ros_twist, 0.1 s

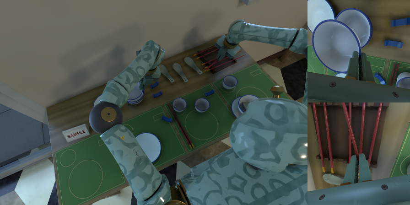R 657 -319 71, 19 2 -98, -93 -32 -19, 5. L 623 152 149, 5 32 -94, -18 -93 -33, 4. Base. Camera 212 209 784, 44 -10 -89, -40 -91 -9

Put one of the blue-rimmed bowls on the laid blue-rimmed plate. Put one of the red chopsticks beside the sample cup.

right_twist: {linear: {x: -0.130, y: 0.096, z: 0.025}, angular: {x: -0.11, y: 0.04, z: 0.68}}
right_gripper: {position: 0.000}
left_twist: {linear: {x: -0.158, y: 0.035, z: 0.003}, angular: {x: 0.06, y: -0.02, z: 0.59}}
left_gripper: {position: 0.000}
cmd_vel: {linear: {x: 0.000, y: 0.000}, angular: {z: 0.00}}
